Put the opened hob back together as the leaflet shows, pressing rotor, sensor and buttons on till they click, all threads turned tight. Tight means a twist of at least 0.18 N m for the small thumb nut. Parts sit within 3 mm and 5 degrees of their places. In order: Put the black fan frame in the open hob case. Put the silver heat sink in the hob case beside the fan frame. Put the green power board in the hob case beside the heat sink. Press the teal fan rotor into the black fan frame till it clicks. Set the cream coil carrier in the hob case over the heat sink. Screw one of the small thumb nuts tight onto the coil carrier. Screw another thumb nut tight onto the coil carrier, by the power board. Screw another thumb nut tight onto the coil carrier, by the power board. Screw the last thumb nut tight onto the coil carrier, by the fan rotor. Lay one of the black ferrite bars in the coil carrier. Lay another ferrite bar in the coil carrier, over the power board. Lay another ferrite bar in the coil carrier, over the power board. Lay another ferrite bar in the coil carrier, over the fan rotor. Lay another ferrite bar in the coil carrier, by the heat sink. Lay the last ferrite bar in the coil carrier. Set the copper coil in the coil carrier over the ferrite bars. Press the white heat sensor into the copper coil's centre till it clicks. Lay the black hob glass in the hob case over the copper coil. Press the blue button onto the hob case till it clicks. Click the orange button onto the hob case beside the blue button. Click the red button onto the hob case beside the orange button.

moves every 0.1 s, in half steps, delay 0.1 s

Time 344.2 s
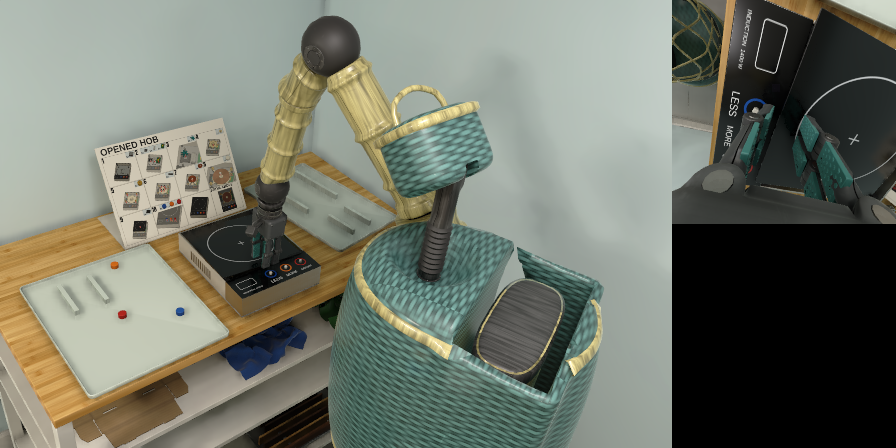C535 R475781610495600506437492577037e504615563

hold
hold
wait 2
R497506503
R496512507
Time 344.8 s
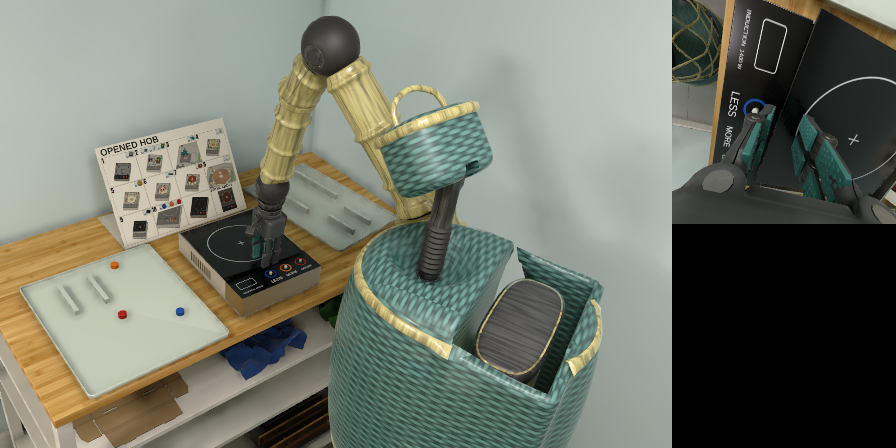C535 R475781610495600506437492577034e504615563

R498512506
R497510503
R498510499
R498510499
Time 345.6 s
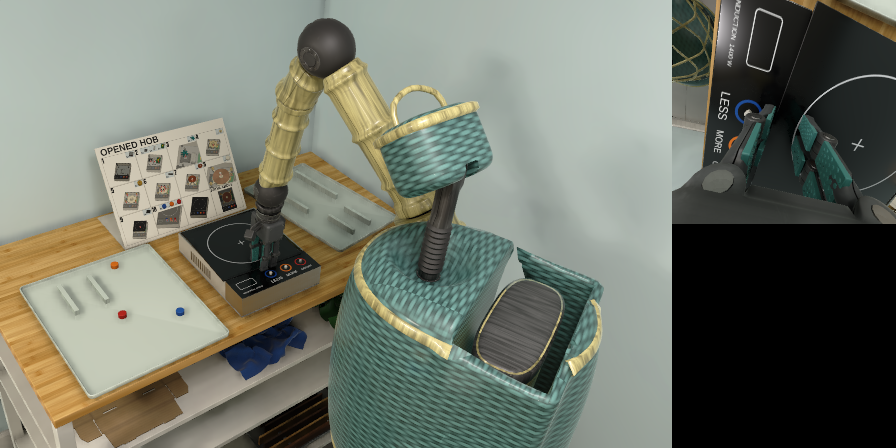C535 R474785611495600506437492577034e503618567

R499504502
hold
R498504506
hold
R499504507
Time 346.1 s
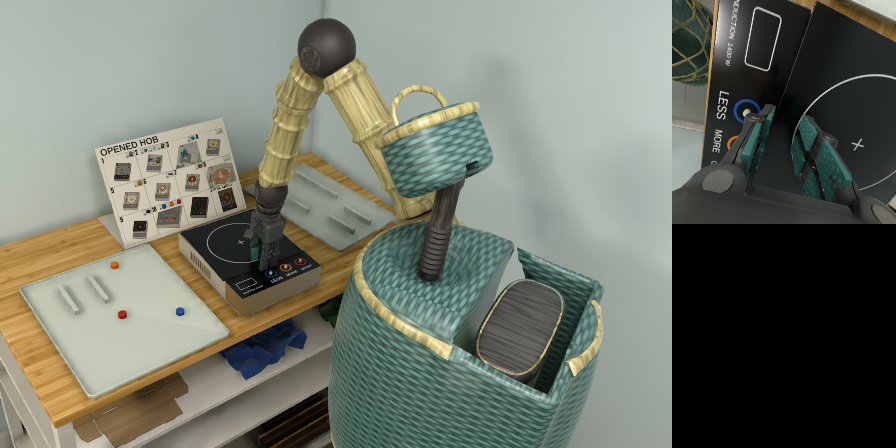C535 R473785611495600506437492577034e503618567

R499504507
hold
hold
hold
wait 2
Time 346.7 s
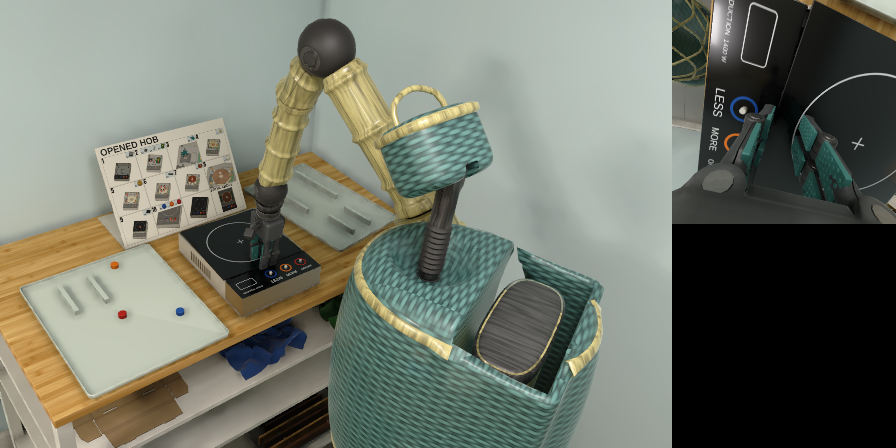C535 R473785612495600506437492577034e503618568

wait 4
Re509502518
Re518500531
R500506500498500499500e520500532
Re518500531
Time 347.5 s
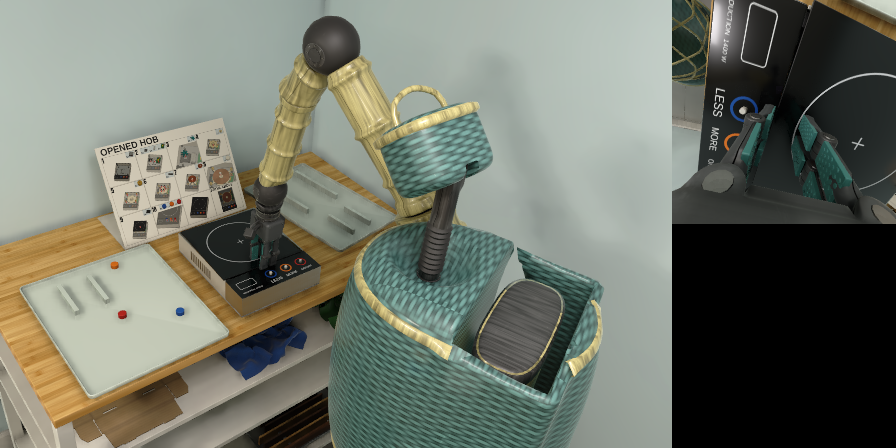C535 R473785612495600506437492577034e505618571

Re518500531
Re517500530
Re517502530
Re518502531
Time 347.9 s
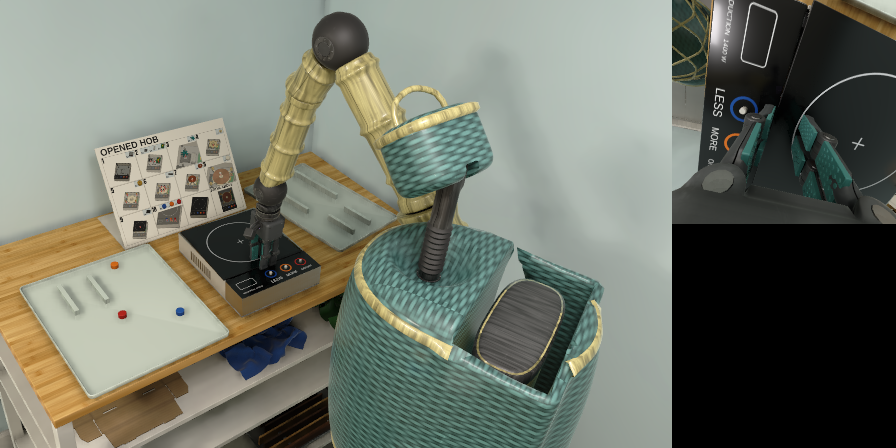C535 R473785612495600506437492577034e509617576

Re517504530
Re518504531
Re518504531
Re517504533
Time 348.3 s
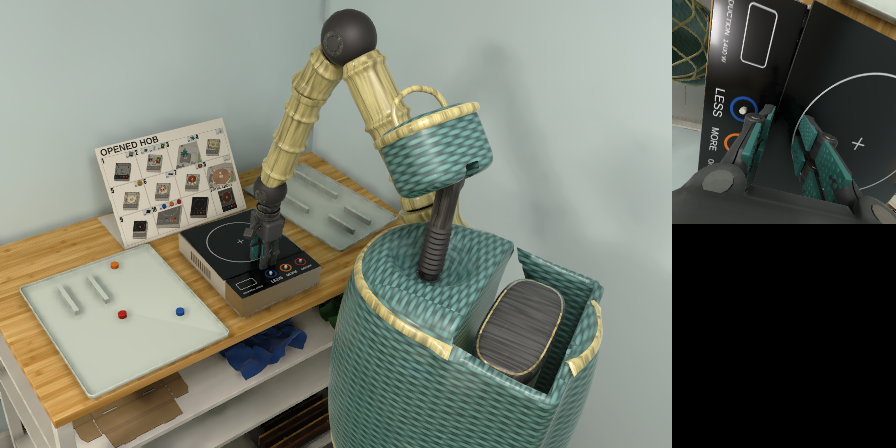C535 R473785612495600507437492577034e514617582

Re518506534
Re521508534
Re523508535
Re523508538
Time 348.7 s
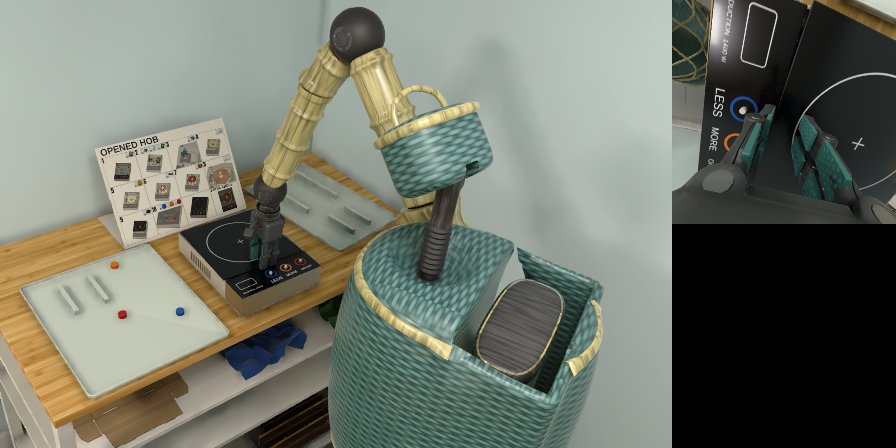C535 R473785613495600507437492577034e518617588

R500506497e525510539
Re528512544
Re531514547
Re532518548
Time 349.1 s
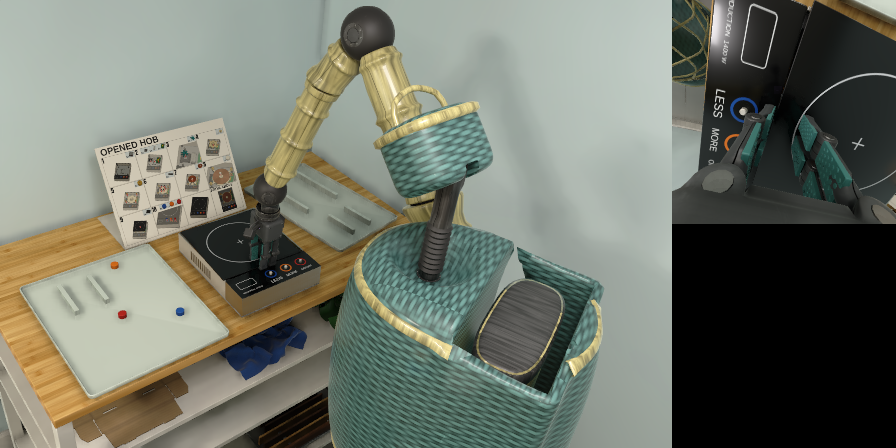C535 R473785612495600507437492577034e524618596

Re537520552
Re539524556
R501498498498500499500e538516545
R503484497e533502523
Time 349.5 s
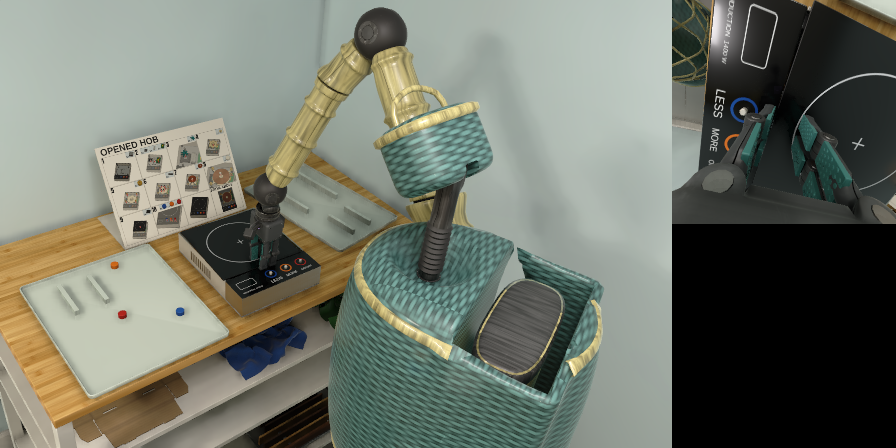C535 R473785612495600507437492577034e532622606

R494478492500512500500e511490493
R483484486502528501500
R474492481503544500500
R464496477503558500500
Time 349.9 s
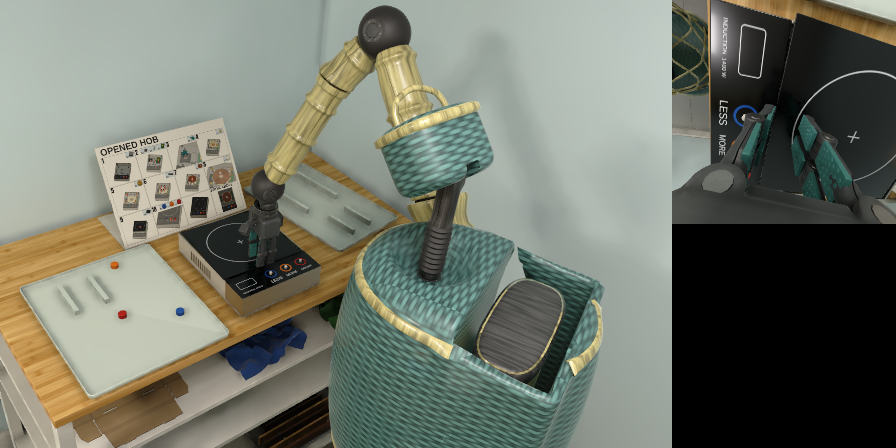C535 R471781610496600508449491586034e534620605

R460498476504566501500
R461498475504566501500
R462496473504568501500
R461498475506568500500
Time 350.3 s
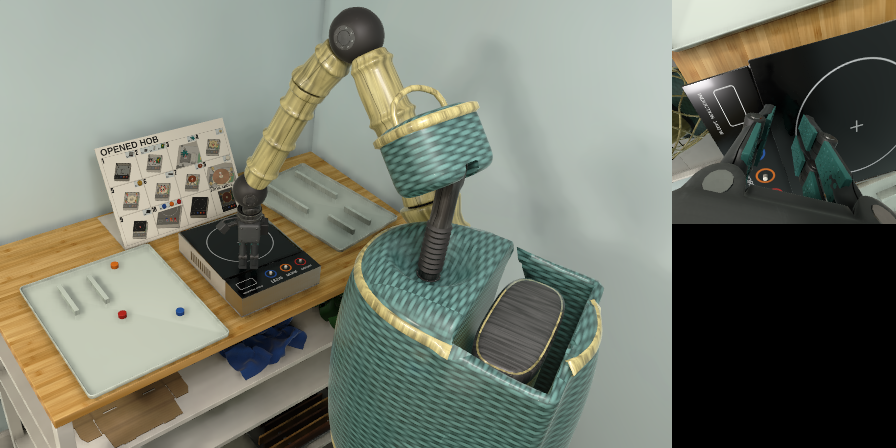C535 R464781606499599511490489599034e518617588

R459498474504568498500
R459498474503566500500
R463498476504566498500e456512450
R463498476504564498500e458514451
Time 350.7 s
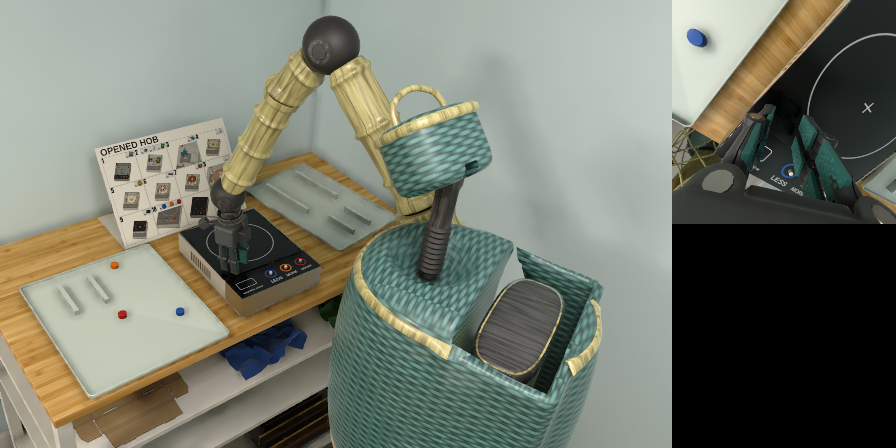C535 R454781599507599513546486587034e505618573

R467502477501556498500e466514466
R476508482501542498500e473516485
R486514491501524498500
R496518499500510500500
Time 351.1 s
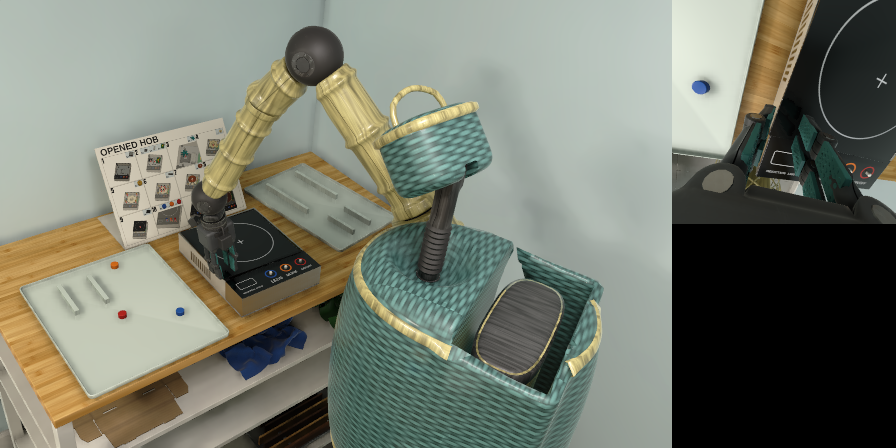C535 R448781595513599511574483565034e497621565

R500516500
hold
hold
hold
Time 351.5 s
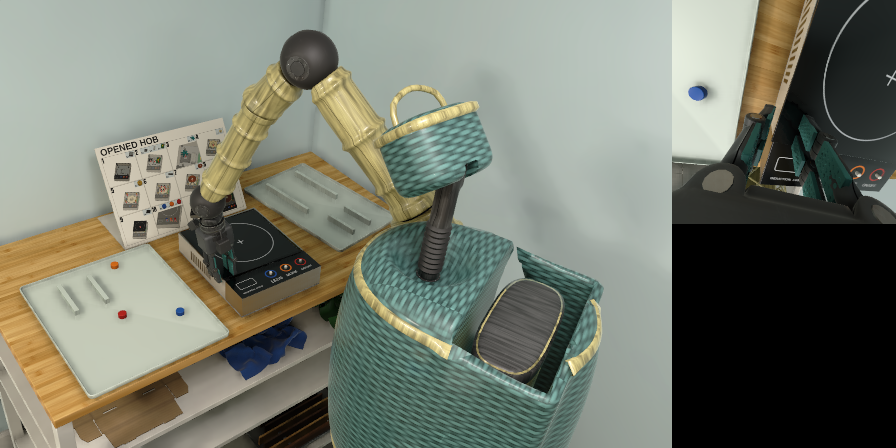C535 R447784595513599510577483562034e495624565

hold
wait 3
R502500501
hold
hold
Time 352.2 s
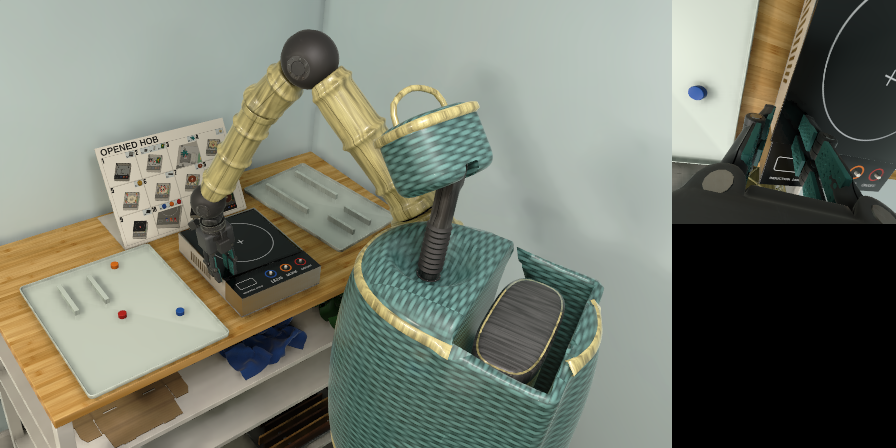C535 R448784595513599510577483562034e495624565

hold
R500500500503500497500
R502500501504500495500
R502500501504500495500
R504500501504500495500
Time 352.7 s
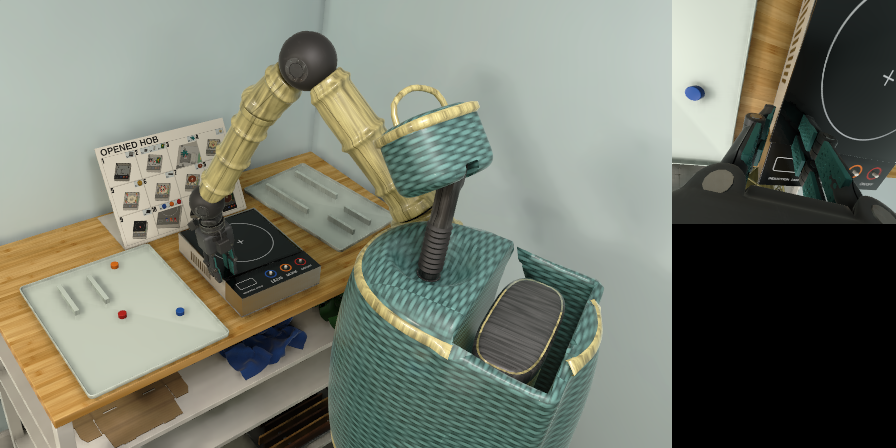C535 R448784595515598511576481562034e494624563

R506500502
R506500502501500498500
R507500504
R507500504
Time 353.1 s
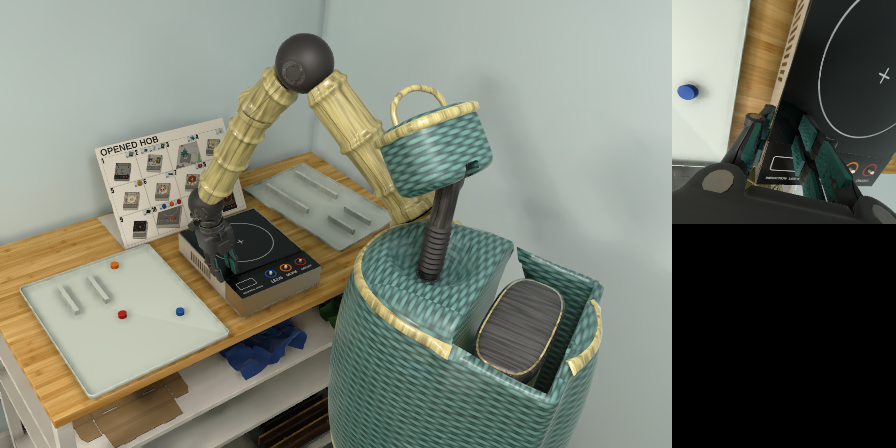C535 R449784596517598513576478561034e493624561

R506500502
R506500502
R503500503
R503500503
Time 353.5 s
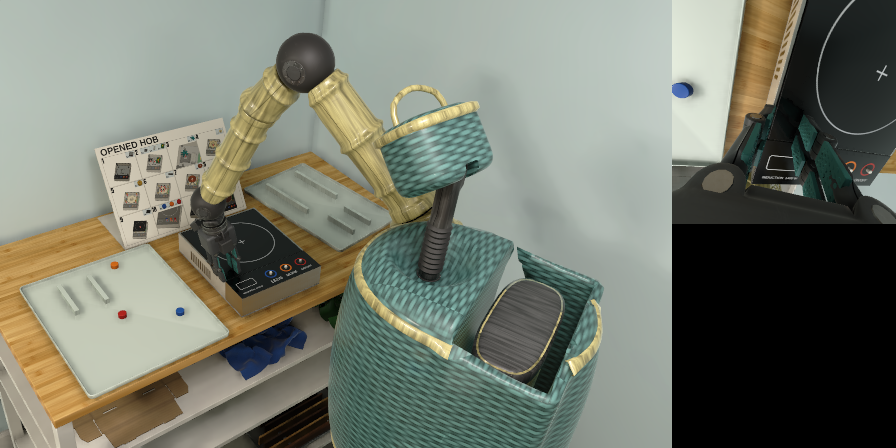C535 R450784596517598513576478561034e493624562

hold
R502500501
R498500499
R497500497
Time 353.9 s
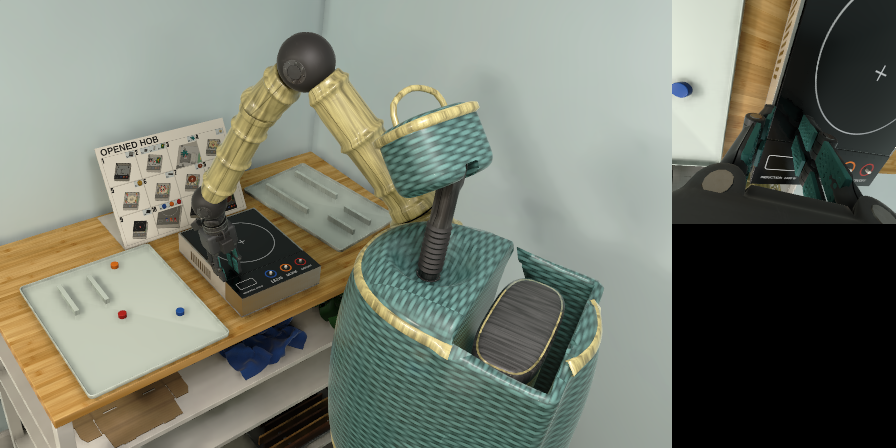C535 R450784597517598513576478562035e493624562

R495498496
R495498496
hold
hold
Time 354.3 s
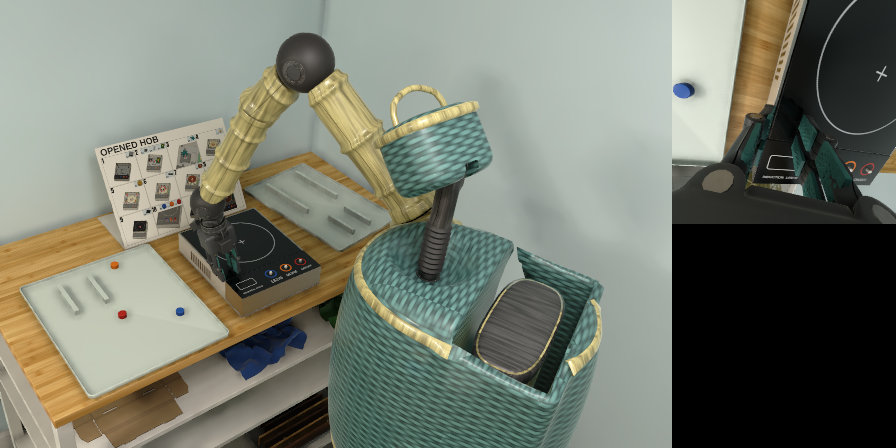C535 R450784596517598513576478561034e493624561

hold
R498482499
R495466496
R484464484497500503500
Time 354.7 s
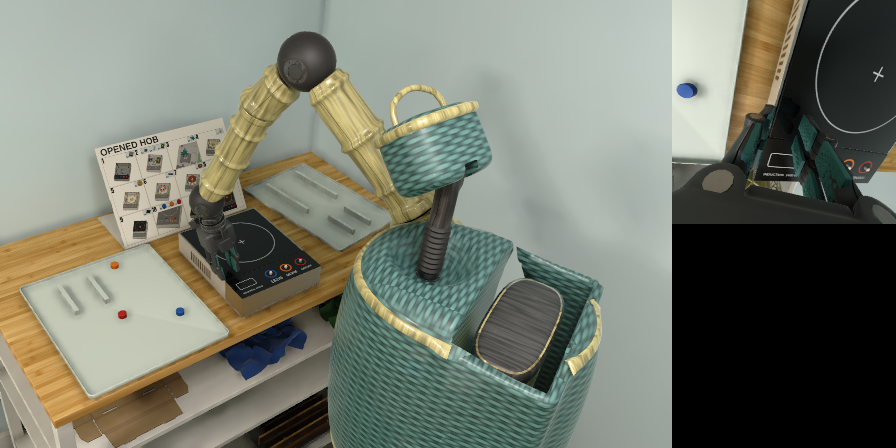C535 R449783596517598513576478561034e494623561

R466478472495500506503
R444506458491500511500
R430532446488498514500
R421544441488498514500
